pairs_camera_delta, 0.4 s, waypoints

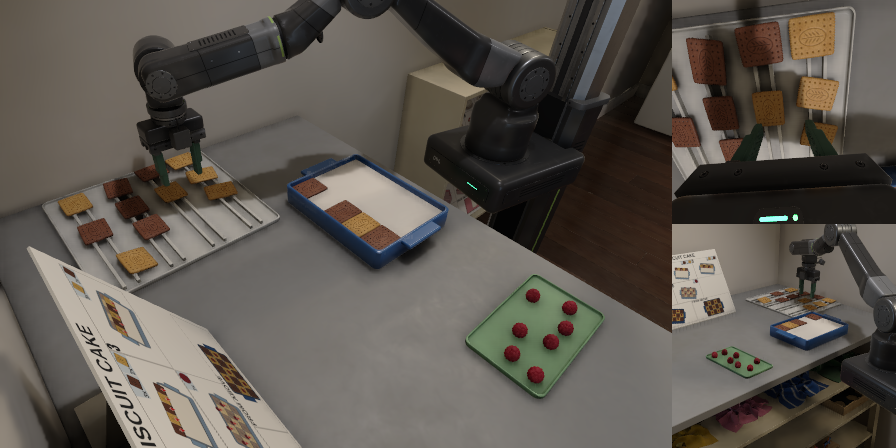R -314 -103 898, -4 77 64, 76 -40 52, 60. Base. Camera 1419, 4 -77 -64

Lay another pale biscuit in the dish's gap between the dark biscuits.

position x=-31 y=+7 z=+5 rotation rx=+0.0 ry=+0.1 rz=-0.1 | base forward=+0 left=+0 turn_left=+0.0
